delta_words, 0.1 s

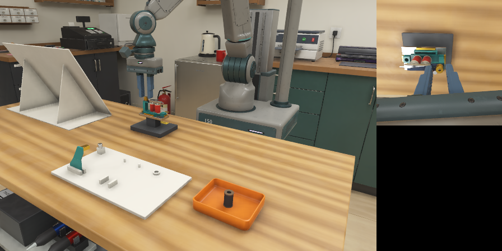R -139 229 890, 0 100 0, -90 0 43, 23. Base. Camera 353, 0 36 93, 100 -1 0

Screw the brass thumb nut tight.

R up 2 ccw 23 B500500500
